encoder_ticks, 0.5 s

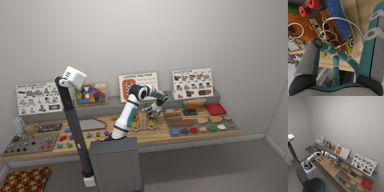R joints 41 38 89 29 61 110, 561 -297 119, 21 38 -90, -94 -17 -29, 13, tips 0 -15 133, 112 -36 130, 8 11 132, -8 12 133, -113 -36 130. Torso joints 692. Base. Camera -838 -131 1203, 85 -6 -53, -10 -99 -5
2516,2485,3061,2372,2747,3297,13,0,-15,133,112,-36,130,8,11,132,-8,12,133,-113,-36,130,692,0,0,2048

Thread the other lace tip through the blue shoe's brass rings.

2594,2581,2981,2529,2881,3051,12,0,-14,133,113,-37,129,8,12,132,-8,12,133,-113,-36,129,692,0,0,2048
